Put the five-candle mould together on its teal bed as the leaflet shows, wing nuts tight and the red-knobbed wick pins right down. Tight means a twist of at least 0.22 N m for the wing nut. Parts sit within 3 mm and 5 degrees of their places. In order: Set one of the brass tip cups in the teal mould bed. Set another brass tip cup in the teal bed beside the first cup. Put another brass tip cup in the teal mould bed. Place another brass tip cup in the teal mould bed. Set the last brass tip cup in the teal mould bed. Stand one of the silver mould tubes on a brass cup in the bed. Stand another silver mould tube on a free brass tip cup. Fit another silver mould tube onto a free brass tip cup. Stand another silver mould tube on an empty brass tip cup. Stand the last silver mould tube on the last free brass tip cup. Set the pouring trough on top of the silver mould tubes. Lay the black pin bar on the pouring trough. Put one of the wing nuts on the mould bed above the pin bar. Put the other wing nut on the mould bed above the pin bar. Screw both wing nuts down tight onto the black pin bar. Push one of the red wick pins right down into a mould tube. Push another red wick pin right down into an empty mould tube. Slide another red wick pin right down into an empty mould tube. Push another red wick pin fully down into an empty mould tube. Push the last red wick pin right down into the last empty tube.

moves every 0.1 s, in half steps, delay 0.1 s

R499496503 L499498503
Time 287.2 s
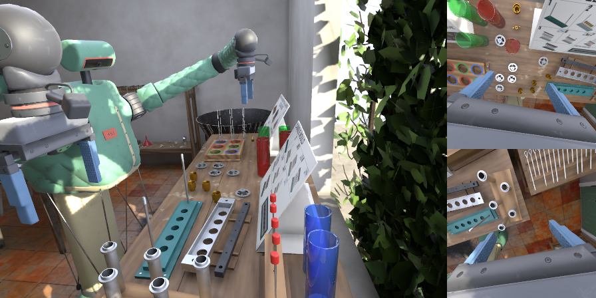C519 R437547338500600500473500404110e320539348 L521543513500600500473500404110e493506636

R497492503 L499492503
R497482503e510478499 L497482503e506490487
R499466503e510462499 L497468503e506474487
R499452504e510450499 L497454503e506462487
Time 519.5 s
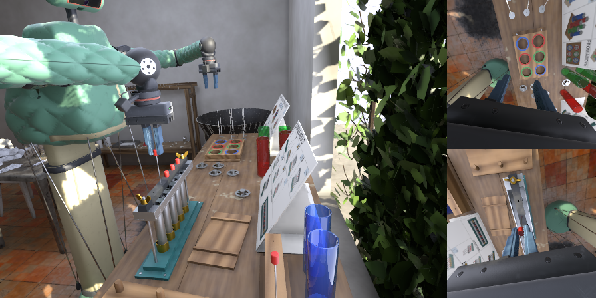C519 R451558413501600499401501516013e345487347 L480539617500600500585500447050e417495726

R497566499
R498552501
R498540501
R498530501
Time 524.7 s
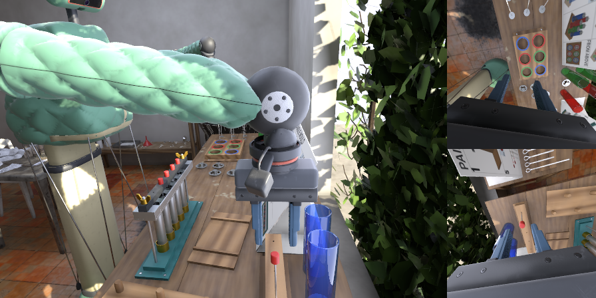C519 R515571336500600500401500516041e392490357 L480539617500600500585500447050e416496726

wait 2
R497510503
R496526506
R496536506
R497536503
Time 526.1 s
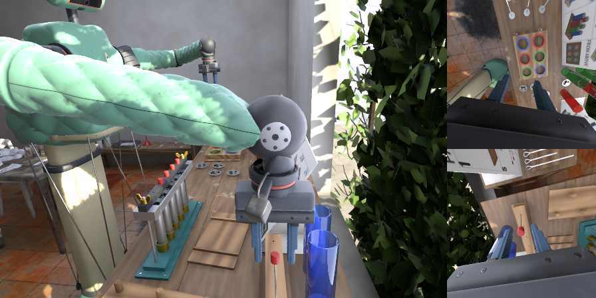C519 R515580336500600500401500516039e393493357 L480539617500600500585500447050e416496726

hold
hold
hold
R496482501e515496508
R496464501e511486507
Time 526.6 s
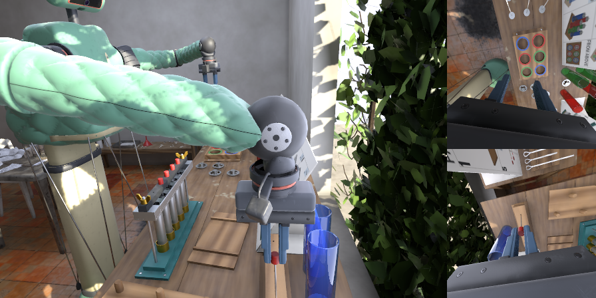C519 R515580336500600500401500516013e393493358 L480539617500600500585500447050e416496726

R498438501e511478507
R498424501e511476507
R498414501
R496420501
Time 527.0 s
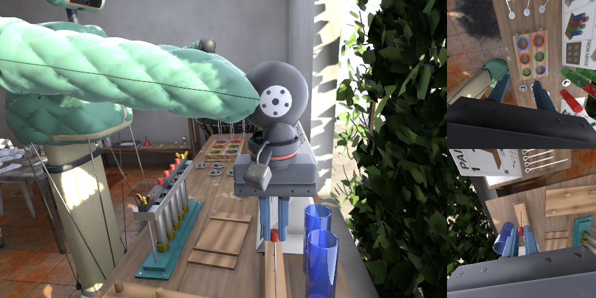C519 R515567336500600500401500516013e392488357 L480539617500600500585500447050e416496726

R498434501
R498454501
R498470501
R498482501
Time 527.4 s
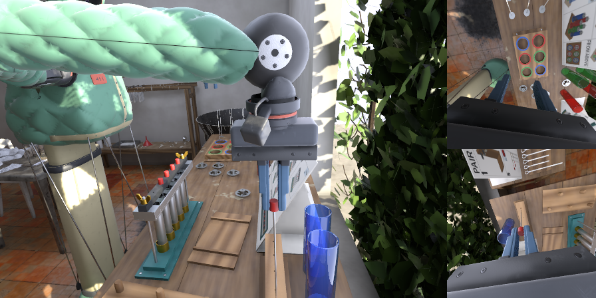C519 R515555336500600500401500516013e390484357 L480539617500600500585500447050e416496726

R496492499
hold
R496496501
hold
hold
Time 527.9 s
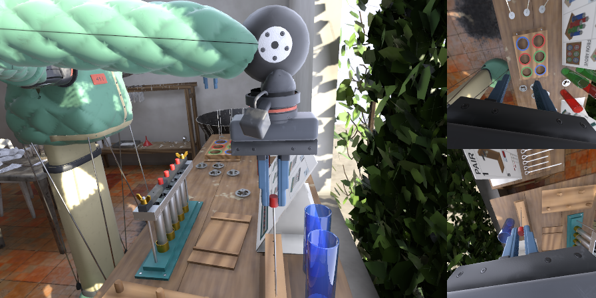C519 R515554336500600500401500516013e390483357 L480539617500600500585500447050e416496726

hold
R492484507
R482472516
R458462537
R438460559
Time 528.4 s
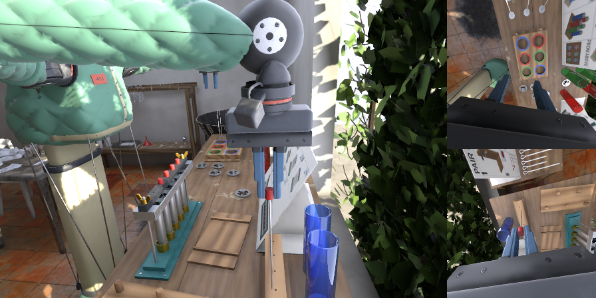C519 R513551339500600500401500516013e388482356 L480539617500600500585500447050e416496726

R426460569e439486482
R422458575e440486484
R424460574e445490487
R427464571e450496489
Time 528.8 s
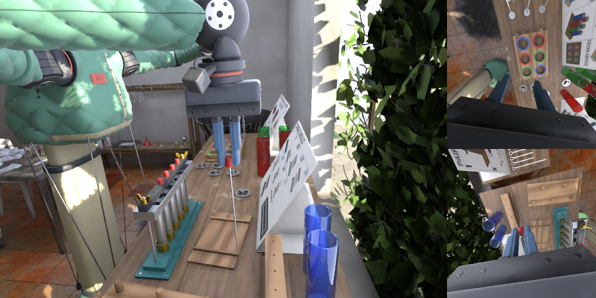C519 R497542354501600500401501516013e372479351 L479539617500600500585500447050e416495726

R427462571e453498491
R426462574e451502491
R426460574e456498494
R422460575e458500495
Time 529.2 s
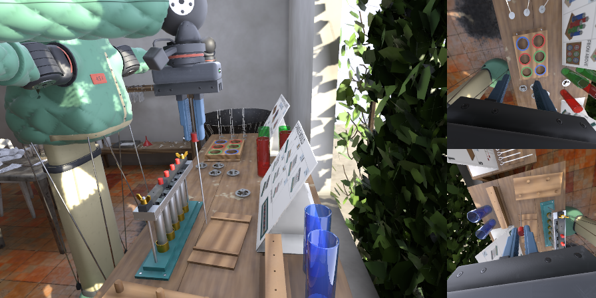C519 R482535369500600500401500516013e358478349 L480539617500600500585500447050e417495726

R424460574e461498496
R424460574
R424462574
R424466574
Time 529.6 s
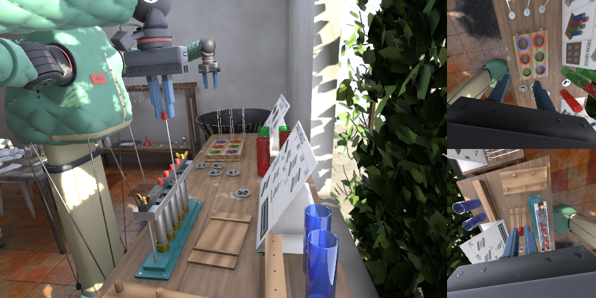C519 R466527384501600500401501516013e346479347 L480539617500600500585500447050e417495726

R426476574501500502500
R430486568
R447502549501500502500
R467514532
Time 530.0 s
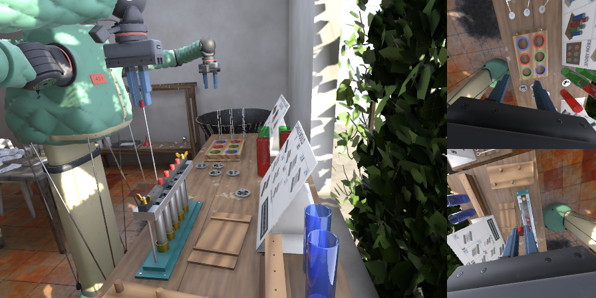C519 R452523398500600500401500516013e338481347 L480539617500600500585500447050e417495726

R482516516501500502500
R493512504e506496500
Re509492501
R498500501
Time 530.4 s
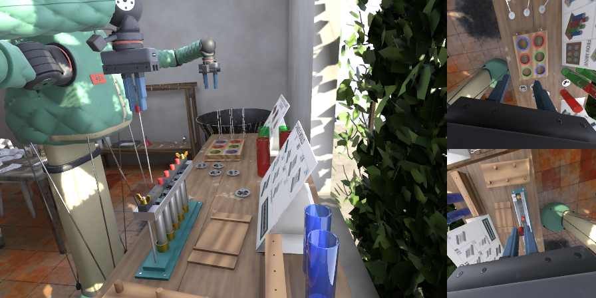C519 R449526401499600500401499516013e336482347 L480539617500600500585500447050e417495726

R496498501
hold
hold
hold
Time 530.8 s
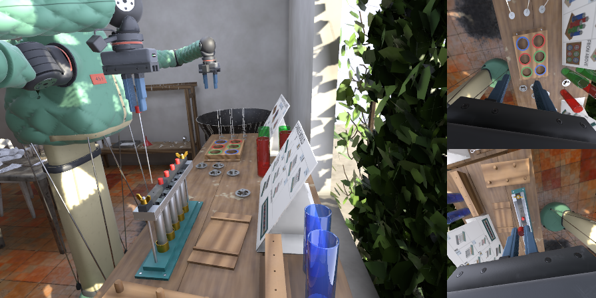C519 R449527401499600500401499516013e335482347 L480539617500600500585500447050e417495726

hold
hold
R498498501
R498498501
R498498501
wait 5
R497510499
R497522499
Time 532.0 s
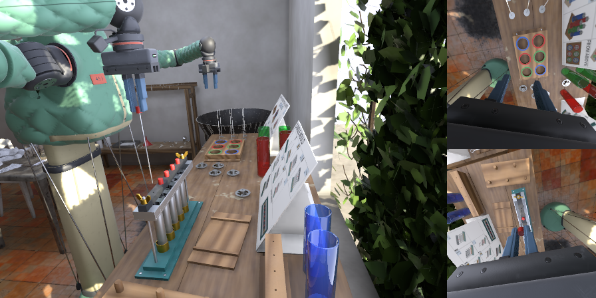C519 R449527401499600500401499516013e336482347 L480539617500600500585500447050e417495726

R496528499
R496524499
R496518499
R498512501
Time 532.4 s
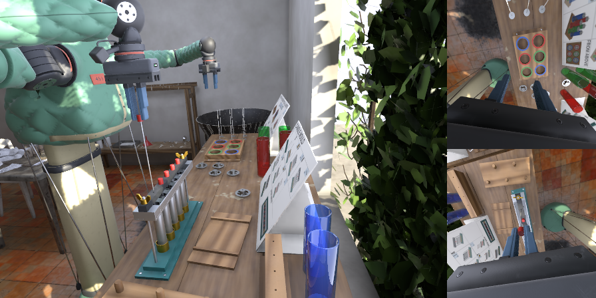C519 R449532401499600500401499516013e335483347 L480539617500600500585500447050e417495726

hold
R498500501
hold
hold
R496514501
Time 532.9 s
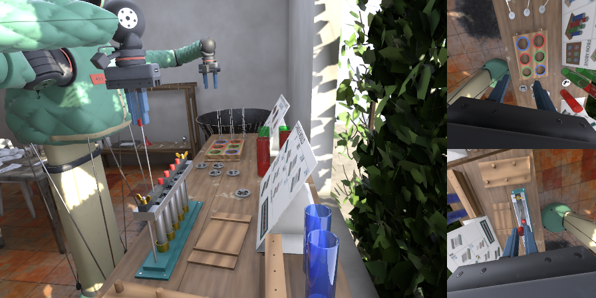C519 R449534401499600500401499516013e335484347 L480539617500600500585500447050e417495726

R498534501
R498554501
R498566501
R498572501e517506501
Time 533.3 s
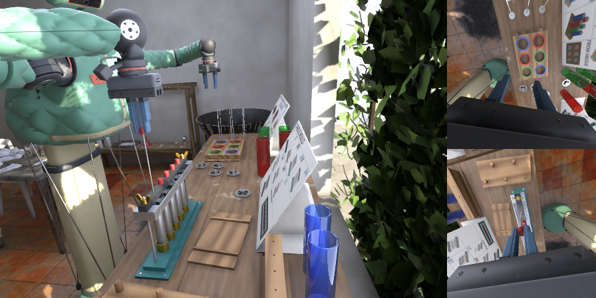C519 R449541401499600500401499516013e335486347 L480539617500600500585500447050e417495726

R498574501
R496572501497500499500
R496576501
R498570501
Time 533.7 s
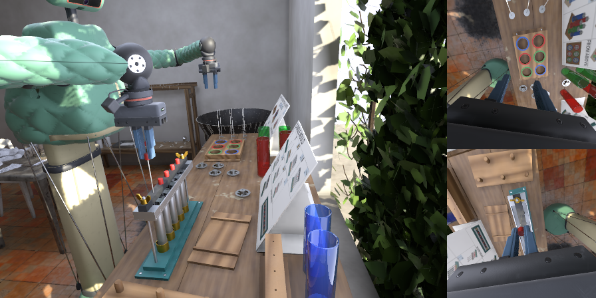C519 R449558401499600499401499516013e337488346 L480539617500600500585500447050e417495726

R498566501
R498552501
R496540499e517502501
R496528501e515498499
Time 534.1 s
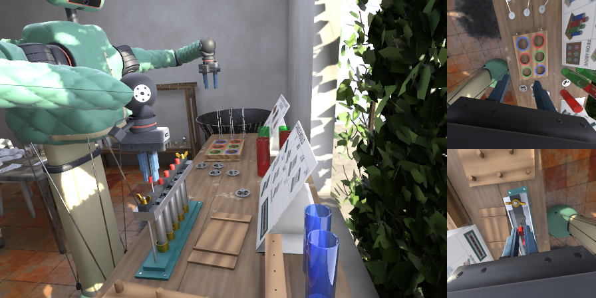C519 R449572401499600499401499516013e339491346 L480539617500600500585500447050e417495726

R498522501
R498518501
R498512501
R498504501
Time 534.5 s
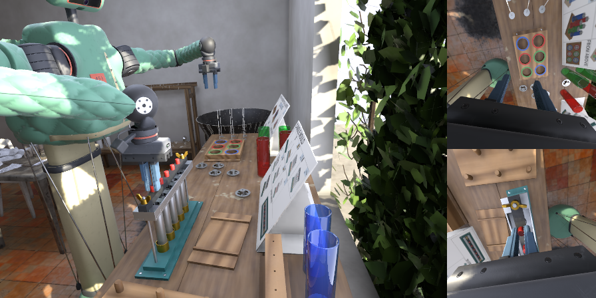C519 R449578401499600499401499516013e340491346 L480539617500600500585500447050e417495726

hold
hold
R498500501500500500520
hold
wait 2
